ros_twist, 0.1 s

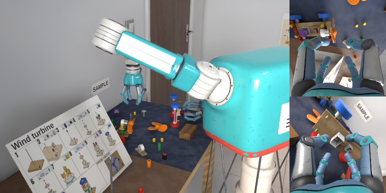R 444 19 61, 51 85 -15, 86 -52 0, 48, tips 0 -31 123, 31 0 123, 0 31 123, -31 0 123. L 417 322 198, 0 0 -100, 0 -100 0, 49, tips 0 31 123, 31 0 123, 0 -32 123, -31 0 124. Base. Camera -645 873 689, 81 -46 -37, -50 -87 -1

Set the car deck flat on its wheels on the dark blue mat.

right_twist: {linear: {x: 0.036, y: 0.071, z: -0.014}, angular: {x: 0.00, y: 0.00, z: 0.00}}
right_gripper: {position: 0.048}
right_thumb: {thumb_x: 0.000, thumb_y: 0.000, thumb_z: 0.000}
right_index: {index_x: 0.000, index_y: 0.000, index_z: 0.000}
right_middle: {middle_x: 0.000, middle_y: 0.000, middle_z: 0.000}
right_ring: {ring_x: 0.000, ring_y: 0.000, ring_z: 0.000}
left_twist: {linear: {x: 0.000, y: 0.000, z: 0.000}, angular: {x: 0.00, y: 0.00, z: 0.00}}
left_gripper: {position: 0.049}
left_thumb: {thumb_x: 0.000, thumb_y: 0.000, thumb_z: 0.000}
left_index: {index_x: 0.000, index_y: 0.000, index_z: 0.000}
left_middle: {middle_x: 0.000, middle_y: 0.000, middle_z: 0.000}
left_ring: {ring_x: 0.000, ring_y: 0.000, ring_z: 0.000}
cmd_vel: {linear: {x: 0.000, y: 0.000}, angular: {z: 0.00}}
